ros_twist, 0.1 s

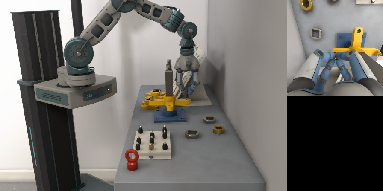R 504 256 123, 0 0 -100, -98 21 0, 10, tips 0 -14 157, 15 0 156, 0 15 157, -15 0 157. Base. Camera 1111 -841 482, -59 76 -29, 80 60 -4

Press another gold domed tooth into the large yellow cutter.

twist: {linear: {x: -0.005, y: 0.002, z: -0.027}, angular: {x: 0.00, y: 0.00, z: 0.00}}
gripper: {position: 0.000}
thumb: {thumb_x: 0.000, thumb_y: 0.000, thumb_z: 0.000}
index: {index_x: 0.000, index_y: 0.000, index_z: 0.000}
middle: {middle_x: 0.000, middle_y: 0.000, middle_z: 0.000}
ring: {ring_x: 0.000, ring_y: 0.000, ring_z: 0.000}
cmd_vel: {linear: {x: 0.000, y: 0.000}, angular: {z: 0.00}}
